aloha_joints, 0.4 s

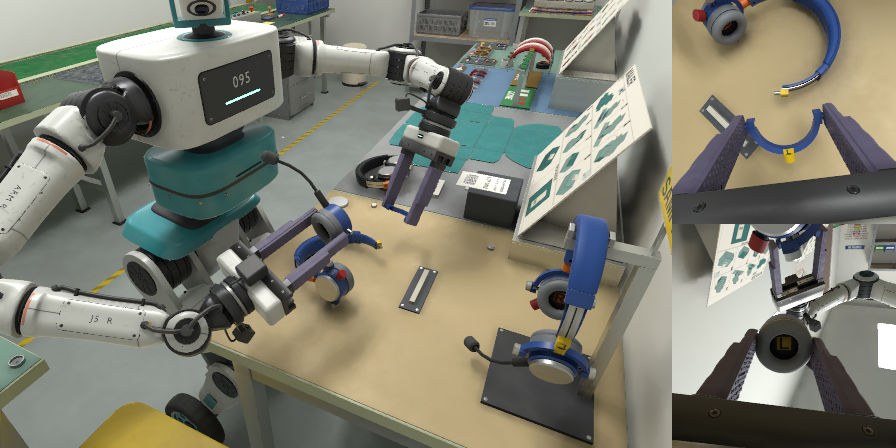R joints 15 68 -42 109 7 48 -114, 422 -141 181, 30 92 24, -94 25 21, 60. L joints 81 40 -77 93 -73 81 -77, 458 84 105, -15 -46 -88, -79 58 -17, 88. Torso joints 287. Base. Camera 746 -636 592, -43 71 -56, 86 52 -1
[1.407, 0.698, -1.344, 1.628, -1.272, 1.412, -1.345, 0.68, 0.258, 1.187, -0.735, 1.898, 0.119, 0.836, -1.998, 0.47, 0.287, 0.000, 0.000, 0.000]

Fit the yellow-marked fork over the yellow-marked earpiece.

[1.259, 0.673, -1.226, 1.530, -0.964, 1.263, -1.310, 0.61, 0.257, 1.186, -0.736, 1.897, 0.119, 0.837, -1.999, 0.34, 0.288, 0.000, 0.000, 0.000]
